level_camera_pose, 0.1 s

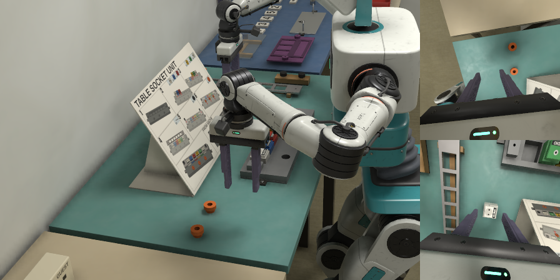R 15 893 1915, 0 100 0, -33 -1 -94, 72. L 21 842 1264, 0 100 0, -95 0 32, 57. Base. Camera 965, -3 49 87, 100 7 0
R504723729500600500467499406072 L505710566500600500405500532057 B500500500

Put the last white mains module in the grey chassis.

R504728728500600500467500406072
